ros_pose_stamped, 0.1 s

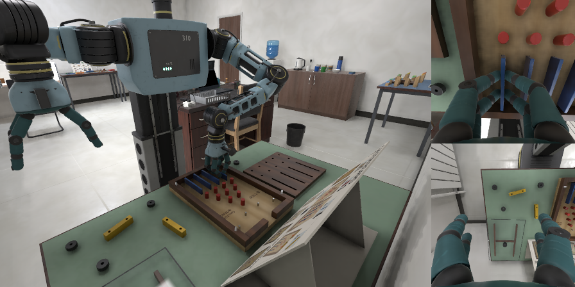R 289 -410 1079, 0 0 -100, 0 100 0, 112, tips 19 -66 131, 19 66 131, -19 66 131, -19 -66 131. L 264 42 817, 1 2 -100, 2 -100 -2, 0, tips 18 8 131, 19 -9 131, -19 -9 131, -19 7 131. Base. Camera 786 -434 1256, -68 61 -41, 67 74 -2
right_pose: {position: {x: 0.2894, y: -0.4098, z: 1.0790}, orientation: {x: 0.000, y: -1.000, z: 0.000, w: 0.001}}
right_gripper: {position: 0.1117}
right_thumb: {thumb_x: 0.0186, thumb_y: -0.0659, thumb_z: 0.1311}
right_index: {index_x: 0.0186, index_y: 0.0657, index_z: 0.1312}
right_middle: {middle_x: -0.0186, middle_y: 0.0657, middle_z: 0.1312}
right_ring: {ring_x: -0.0186, ring_y: -0.0657, ring_z: 0.1312}
left_pose: {position: {x: 0.2637, y: 0.0416, z: 0.8167}, orientation: {x: -1.000, y: -0.011, z: -0.005, w: 0.009}}
left_gripper: {position: 0.0001}
left_thumb: {thumb_x: 0.0185, thumb_y: 0.0076, thumb_z: 0.1307}
left_index: {index_x: 0.0186, index_y: -0.0088, index_z: 0.1311}
left_middle: {middle_x: -0.0186, middle_y: -0.0095, middle_z: 0.1309}
left_ring: {ring_x: -0.0186, ring_y: 0.0070, ring_z: 0.1311}
base: {forward: 0.0000, left: 0.0000, turn_left: 0.000}

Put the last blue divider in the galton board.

right_pose: {position: {x: 0.2895, y: -0.4100, z: 1.0789}, orientation: {x: 0.000, y: -1.000, z: 0.001, w: 0.000}}
left_pose: {position: {x: 0.2640, y: 0.0416, z: 0.8142}, orientation: {x: -1.000, y: -0.011, z: -0.006, w: 0.008}}
left_gripper: {position: 0.0000}
left_thumb: {thumb_x: 0.0185, thumb_y: -0.0054, thumb_z: 0.1238}
left_index: {index_x: 0.0186, index_y: 0.0127, index_z: 0.1196}
left_middle: {middle_x: -0.0186, middle_y: 0.0075, middle_z: 0.1221}
left_ring: {ring_x: -0.0186, ring_y: -0.0105, ring_z: 0.1221}
base: {forward: -0.0002, left: 0.0000, turn_left: 0.000}
